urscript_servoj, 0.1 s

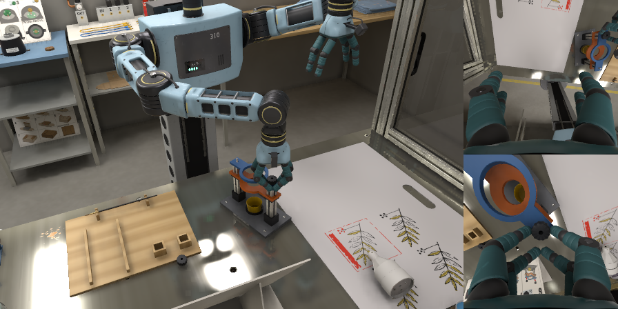R joints 85 7 -85 53 -96 91 167, 581 -44 171, 0 0 -100, 52 86 0, 26, tips 19 -21 130, 19 22 131, -19 7 127, -19 -8 127. L joints 110 42 -79 86 -76 115 -42, 481 216 406, 0 0 -100, 0 -100 0, 112, tips 19 66 131, 19 -66 131, -19 -66 131, -19 66 131. Torso joints 721. Base. Camera 1202 -488 794, -73 38 -57, 49 87 -4
servoj([1.4909, 0.1282, -1.4780, 0.9272, -1.6824, 1.5837, 2.9087]) # right
rq_move(196) # right
set_thumb([0.019, -0.021, 0.130]) # right
set_index([0.019, 0.022, 0.131]) # right
set_middle([-0.019, 0.007, 0.127]) # right
set_ring([-0.019, -0.008, 0.127]) # right
servoj([1.9273, 0.7363, -1.3789, 1.4953, -1.3181, 2.0113, -0.7289]) # left
rq_move(0) # left
set_thumb([0.019, 0.066, 0.131]) # left
set_index([0.019, -0.066, 0.131]) # left
set_middle([-0.019, -0.066, 0.131]) # left
set_ring([-0.019, 0.066, 0.131]) # left
set_torso([0.721])
set_base([0.000, 0.000, 0.0000])

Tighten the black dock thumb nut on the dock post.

servoj([1.4907, 0.1280, -1.4789, 0.9281, -1.6834, 1.5835, 2.9097]) # right
rq_move(154) # right
set_thumb([0.019, -0.032, 0.131]) # right
set_index([0.019, 0.032, 0.131]) # right
set_middle([-0.019, 0.024, 0.130]) # right
set_ring([-0.019, -0.024, 0.130]) # right
set_base([0.000, 0.000, -0.0002])
